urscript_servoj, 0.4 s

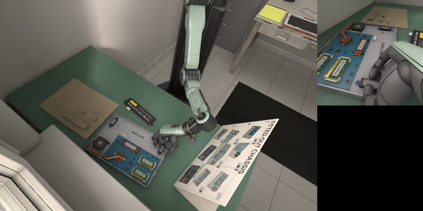R joints -34 29 81 -48 -103 122, 688 193 11, 55 1 -84, -2 -100 -3, 7, tips 23 37 129, 24 73 131, 8 54 76, -13 51 67. Torso joints 514. Base. Camera 991 291 836, -52 -24 -82, -51 86 7
servoj([-0.5889, 0.5089, 1.4211, -0.8391, -1.7918, 2.1378])
rq_move(239)
set_thumb([0.023, 0.037, 0.129])
set_index([0.024, 0.073, 0.131])
set_middle([0.008, 0.054, 0.076])
set_ring([-0.013, 0.051, 0.067])
set_torso([0.514])
set_base([0.000, 0.000, 0.0000])

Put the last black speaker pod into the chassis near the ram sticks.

servoj([-0.5884, 0.5067, 1.4302, -0.8366, -1.7916, 2.1385])
rq_move(235)
set_thumb([0.023, 0.036, 0.129])
set_index([0.024, 0.075, 0.131])
set_middle([0.008, 0.053, 0.076])
set_ring([-0.013, 0.050, 0.068])
set_base([0.000, 0.000, 0.0005])
